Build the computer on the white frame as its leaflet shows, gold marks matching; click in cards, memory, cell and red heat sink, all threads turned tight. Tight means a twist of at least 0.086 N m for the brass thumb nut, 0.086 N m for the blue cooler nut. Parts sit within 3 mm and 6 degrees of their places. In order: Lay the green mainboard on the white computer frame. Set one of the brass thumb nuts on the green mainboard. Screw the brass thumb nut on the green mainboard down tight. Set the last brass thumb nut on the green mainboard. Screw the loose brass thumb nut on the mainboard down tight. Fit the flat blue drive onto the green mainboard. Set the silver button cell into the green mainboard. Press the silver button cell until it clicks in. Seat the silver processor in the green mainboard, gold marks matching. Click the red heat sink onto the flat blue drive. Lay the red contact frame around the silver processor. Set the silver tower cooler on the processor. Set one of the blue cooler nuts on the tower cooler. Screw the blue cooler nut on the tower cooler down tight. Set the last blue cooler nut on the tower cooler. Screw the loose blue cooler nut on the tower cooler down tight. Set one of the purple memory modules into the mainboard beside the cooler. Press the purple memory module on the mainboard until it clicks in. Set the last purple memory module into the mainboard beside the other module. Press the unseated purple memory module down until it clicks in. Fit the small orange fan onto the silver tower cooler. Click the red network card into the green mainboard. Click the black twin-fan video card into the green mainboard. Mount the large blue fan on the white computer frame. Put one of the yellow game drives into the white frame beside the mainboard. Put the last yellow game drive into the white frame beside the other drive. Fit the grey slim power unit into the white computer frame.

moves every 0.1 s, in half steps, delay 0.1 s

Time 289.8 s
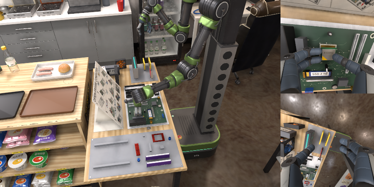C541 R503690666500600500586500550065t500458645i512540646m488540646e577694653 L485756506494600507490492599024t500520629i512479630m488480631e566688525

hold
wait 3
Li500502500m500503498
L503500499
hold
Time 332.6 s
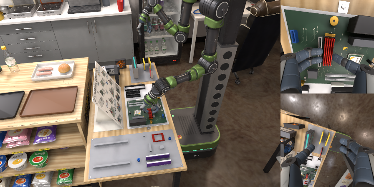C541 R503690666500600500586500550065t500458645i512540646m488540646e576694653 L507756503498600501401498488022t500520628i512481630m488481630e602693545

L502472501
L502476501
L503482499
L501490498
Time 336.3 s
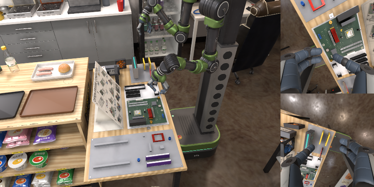C541 R503690666500600500586500550065t500458645i512540646m488540646e576694653 L520715506496600491409500541024t500521630i512480630m488480631e604693547

L499492471476530509500
L497490470472534511500
L494488468469538512500
L491486469467542512500
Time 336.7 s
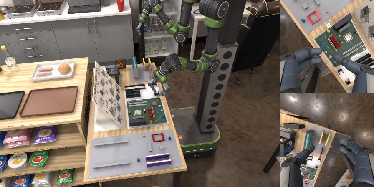C541 R503690666500600500586500550065t500458645i512540646m488540646e576694653 L519714501489597478417503556024t500521630i512480630m488480631e605693548

L489482468464544513500
L487478468461548514500
L486474470458550514500
L482470472456552515500
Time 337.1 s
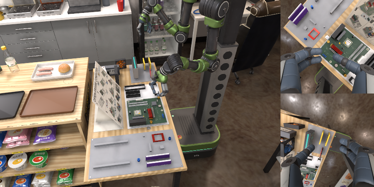C541 R503690666500600500586500550065t500458645i512540646m488540646e576694653 L516710495474589463434511574024t500521630i512480630m488480631e606693550

L481466477455556517500
L478462482452558517500
L477458488449560518500
L475456494448560520500
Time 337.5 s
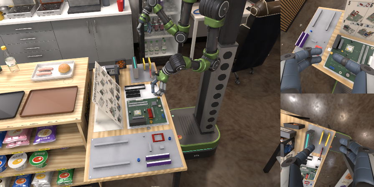C541 R503690666500600500586500550065t500458645i512540646m488540646e576694653 L512705491453575453459528587024t500521630i512480630m488480631e607692551

L477454500446562519500
L478454505444564519500
L479454511440564517500
L480458514436564512500
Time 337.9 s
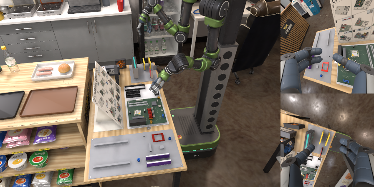C541 R503690666500600500586500550065t500458645i512540646m488540646e576694653 L507697491429553455486553584024t500521630i512480630m488480631e608692554

L482466515430564506500
L483478513426566502500
L483490513423566495500
L485500512420566489500
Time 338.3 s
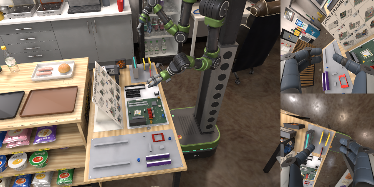C541 R503690666500600500586500550065t500458645i512540646m488540646e576694653 L503691493412534467511582557024t500521630i512480630m488480631e609692555

L489510514419568483500
L495518516421568480500
L502526515423568476500
L508534517428568472500
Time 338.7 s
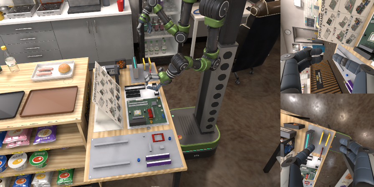C541 R503690666500600500586500550065t500458645i512540646m488540646e576694653 L501693496406533488532594506024t500521630i512480630m488480631e608692553

L515540514430568469500
L523544512435568465500
L529544506439568462500
L537544501442566460500
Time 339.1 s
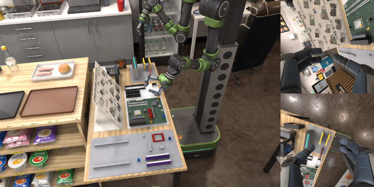C541 R503690666500600500586500550065t500458645i512540646m488540646e576694653 L503700499413549508541579455024t500521630i512480630m488480631e607692551

L543544496446562458500
L547542492449560457500
L551540486453556457500
L551534482457554455500
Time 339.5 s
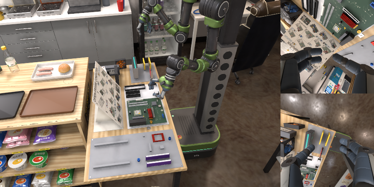C541 R503690666500600500586500550065t500458645i512540646m488540646e576694653 L511708498433572518534550420024t500521630i512480630m488480631e606693550

L553530479462550455500
L552524476465548457500
L551518475469544460500
L549512474472540462500
